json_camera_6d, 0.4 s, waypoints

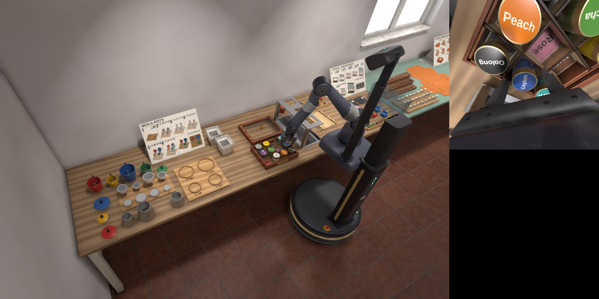R 461 -42 2061, 1 54 84, -99 -8 6, 72. Base. Camera 1510, 1 -70 -72
{"arm": {"position": [0.461, -0.042, 2.061], "rotation": [-0.100, 0.841, -0.532, -0.995, -0.082, 0.058], "gripper": 0.072}, "base": [0.000, 0.000, 0.000]}

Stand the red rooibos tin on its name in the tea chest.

{"arm": {"position": [0.461, -0.051, 2.052], "rotation": [-0.101, 0.840, -0.532, -0.995, -0.083, 0.058], "gripper": 0.072}, "base": [0.000, 0.000, 0.000]}
